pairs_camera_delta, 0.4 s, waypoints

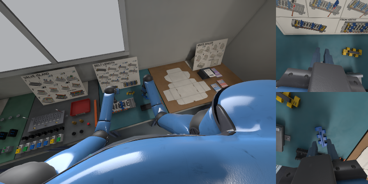R 78 16 910, 0 52 85, 71 -60 37, 30. L -216 0 905, -4 3 100, 100 -6 4, 15. Base. Camera 848, 0 -53 -85

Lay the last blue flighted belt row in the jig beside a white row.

R: position x=-1 y=+13 z=+22 | L: position x=+0 y=+0 z=+0
